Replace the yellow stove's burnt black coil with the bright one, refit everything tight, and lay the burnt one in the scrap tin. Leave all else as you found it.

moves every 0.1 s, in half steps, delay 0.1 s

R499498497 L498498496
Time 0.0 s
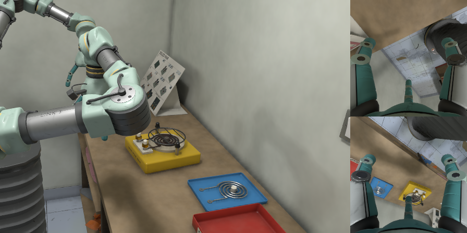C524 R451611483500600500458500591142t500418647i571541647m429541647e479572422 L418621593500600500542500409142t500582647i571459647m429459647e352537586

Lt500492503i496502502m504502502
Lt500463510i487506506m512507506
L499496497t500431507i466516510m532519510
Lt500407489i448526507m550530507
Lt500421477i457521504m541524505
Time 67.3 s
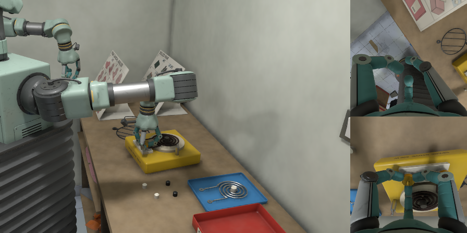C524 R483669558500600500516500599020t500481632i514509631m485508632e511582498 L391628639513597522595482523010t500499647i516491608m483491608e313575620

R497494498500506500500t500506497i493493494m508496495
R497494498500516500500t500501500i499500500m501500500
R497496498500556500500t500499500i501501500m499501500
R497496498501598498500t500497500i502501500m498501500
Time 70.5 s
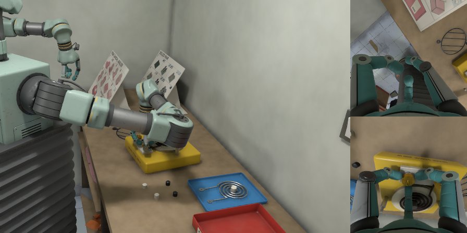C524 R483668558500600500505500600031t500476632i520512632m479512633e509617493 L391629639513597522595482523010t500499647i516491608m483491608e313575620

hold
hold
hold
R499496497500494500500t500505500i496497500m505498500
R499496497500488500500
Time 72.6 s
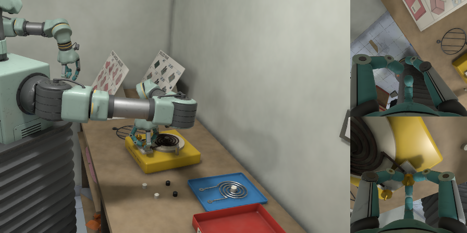C524 R483668557500600500449500414020t500481632i516510632m486509632e512599494 L391628639513597522595482523010t500499647i516491608m483491608e313575620

R499494502500364500500
R499494502500364500500
R499496502500364500500
R499496502502364501500
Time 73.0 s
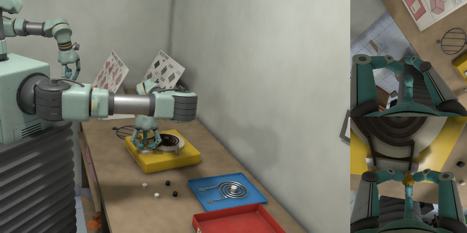C524 R483668557500600499531499405020t500481632i516510632m485509632e512595495 L391628639513597522595482523010t500499647i516491608m483491608e313575620

R497494501502364501500t500506497i492491494m509494494
R496496502500364500500
R496496502500364500500e497470512
R496496502500364500500
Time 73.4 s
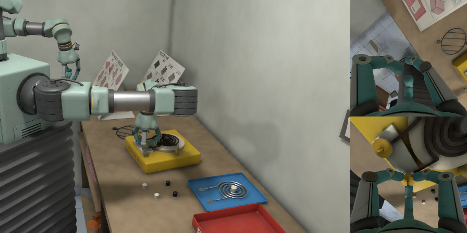C524 R483668557500600500593500462020t500481632i516509632m485509632e512590496 L391628639513597522595482523010t500499647i516491608m483491608e313575620

R496496500500364500500
R496494500500364500500
R496496500500364500500
R496496500500364500500
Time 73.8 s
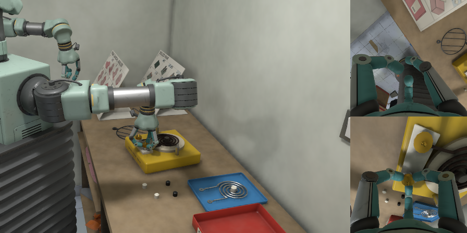C524 R483668557500600500589500545020t500481632i516509632m485509632e511586497 L391628639513597522595482523010t500499647i516491608m483491608e313575620

R496496500500364500500
R497496498500372500500
R497496498500412500500
R497496498500456500500
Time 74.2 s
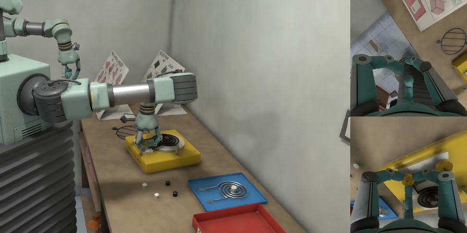C524 R483668558500600500527500596020t500480632i516508632m485509632e511582498 L391628639513597522595482523010t500499647i516491608m483491608e313575620

hold
hold
hold
R497496498501506498500t500504498i496496497m504497497
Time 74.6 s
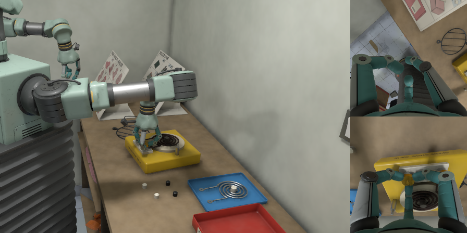C524 R483668558500600500516500599020t500480632i516508632m485509632e511582498 L391629639513597522595482523010t500499647i516491608m483491608e313575620

R499496497501516498500t500500499i499500500m501500500
R499496497500556500500t500498500i501501500m499501500
R499496497500598500500t500497500i502501500m498501500
R498496499500628500500t500496500i503502499m496501499
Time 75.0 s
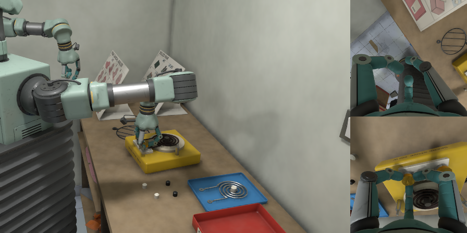C524 R483668558500600500545500589024t500478632i517509632m484511633e511584498 L391628639513597522595482523010t500499647i516491608m483491608e313575620

R498498499500638500500
R498498499500640500500t500499500i502501500e502520501
R499498497500640500500m498501500
R499498497501638498500i501501501
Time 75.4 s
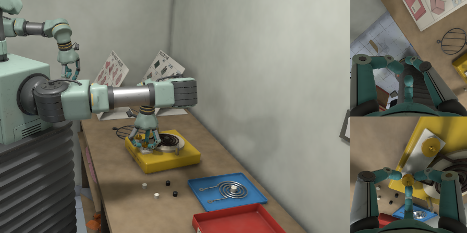C524 R483668558500600500598500522030t500476632i520511632m481511632e511587497 L391628639513597522595482523010t500499647i516491608m483491608e313575620

R499498497501638498500
R498498499500638500500
R498496499500640500500
R498498499500640500500
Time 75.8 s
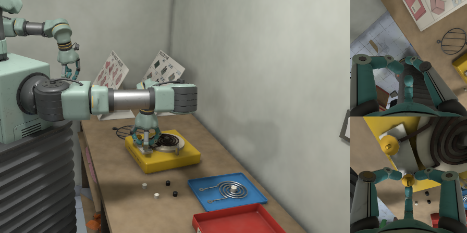C524 R483668558500600500579500439031t500476632i520511633m480512632e512592495 L391629639513597522595482523010t500499647i516491608m483491608e313575620

R499498497500638500500
R498498496500638500500
R498498499501638498500
R498498499501640498500
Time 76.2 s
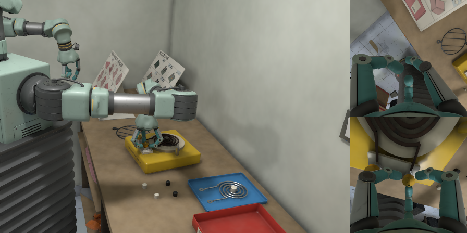C524 R483668557500600500503500400031t500476632i520511633m480512632e512597494 L391628639513597522595482523010t500499647i516491608m483491608e313575620

R498498499500640500500e498520503
R498496499500638500500
R498496499500638500500
R497498498500638500500
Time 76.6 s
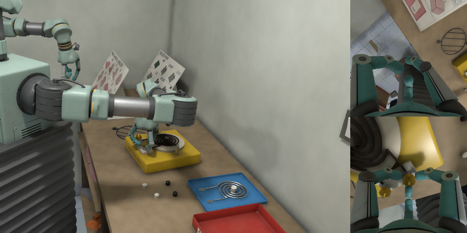C524 R483668558500600500432500426031t500476632i520511633m480512632e512600494 L391629639513597522595482523010t500499647i516491608m483491608e313575620

R498498499500638500500
R498498499500638500500
R498498499500640500500
R498498499500640500500
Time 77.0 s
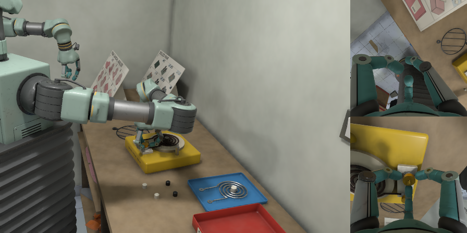C524 R483668558500600500401500516031t500476632i520511633m480512632e511606493 L391628639513597522595482523010t500499647i516491608m483491608e313575620

R498498499500638500500
R498496499500638500500
R499498497500638500500
R499498497500638500500
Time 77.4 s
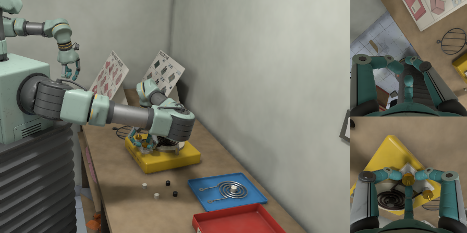C524 R483668558500600500441500581031t500476632i520511633m480512632e511611493 L391628639513597522595482523010t500499647i516491608m483491608e313575620

R499498497500630500500
R498496499500590500500
R498496499500544500500
R498498499
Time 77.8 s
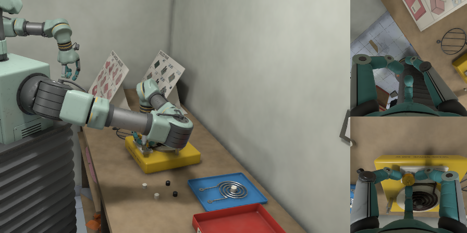C524 R483668558499600500509500600031t500476632i520511633m480512632e509617492 L391628639513597522595482523010t500499647i516491608m483491608e313575620

hold
hold
R498498499501496498500t500505500i496498500m503498500
R498496499501490498500
R498496499500478500500t500505500i496498500m503498500
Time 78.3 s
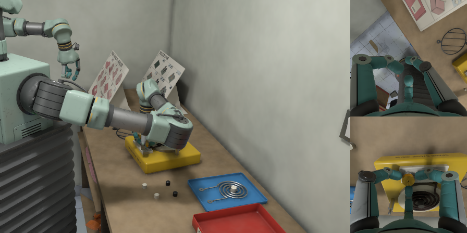C524 R483668558500600500509500600028t500478632i519511633m481511632e509617492 L391629639513597522595482523010t500499647i516491608m483491608e313575620

R498496499500460500500t500499500i496498500m504498501
R498498499500426500500i500500499m504498501
R500498500500394500500t500500499i499499499m500499500
R499498497500372500500t500505498i496497497m503498497
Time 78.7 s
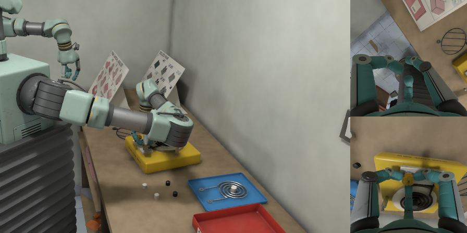C524 R483668558500600500476500597024t500478633i517510633m484509633e510614493 L391628639513597522595482523010t500499647i516491608m483491608e313575620

R498498496500366500500t500507497i492495496m506497495
R498496496500364500500t500507496i491494494m508496494
R499496497500364500500t500507496i491493493m509496494
R501496498500364500500i491492493
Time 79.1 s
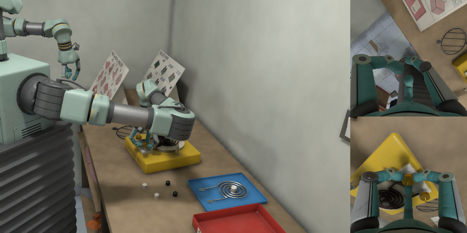C524 R483668558500600500411500546020t500481632i514511632m484508632e511608493 L391629639513597522595482523010t500499647i516491608m483491608e313575620

R500496500501364498500
R500494500501364498500m509495495
R500494500500364500500
R500494500500364500500
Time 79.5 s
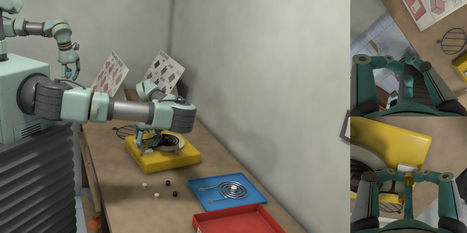C524 R483668557500600500407500463020t500481632i514511632m485509631e512603494 L391628639513597522595482523010t500499647i516491608m483491608e313575620

R500496500502364501500e501466505
R500496500502364501500
R502496501500364500500
R499496502500364500500
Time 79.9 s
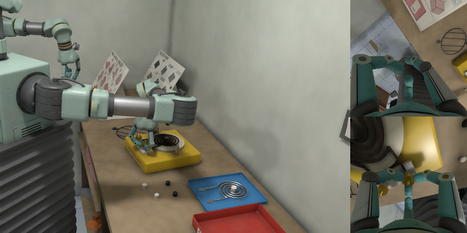C524 R483668557500600500468500405020t500481632i514511632m485508632e512597494 L391628639513597522595482523010t500499647i516491608m483491608e313574621

R499494502501364498500
R499496502502364501500
R499496502502364501500i492491494
R499494502500364500500
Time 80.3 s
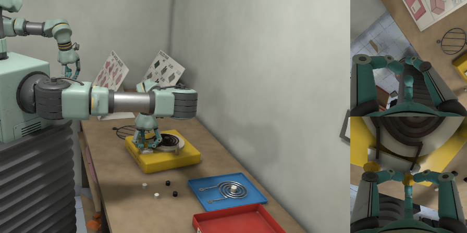C524 R483668557500600500551500414020t500481632i514511632m485508632e512593495 L391629639513597522595482523010t500499647i516491608m483491608e313574621

R499494502501364498500
R499496502501364498500
R496496502500364500500
R497496501500364500500
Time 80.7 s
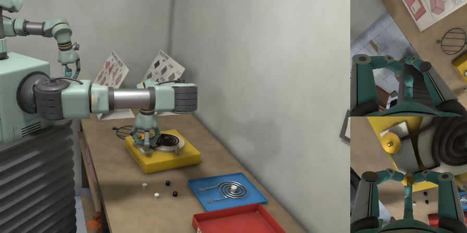C524 R483668557500600500599500483020t500481632i514510632m484508632e512589496 L391628639513597522595482523010t500499647i516491608m483491608e313574621

R497496501500364500500
R497496501500364500500
R496496500500364500500
R496496500500364500500
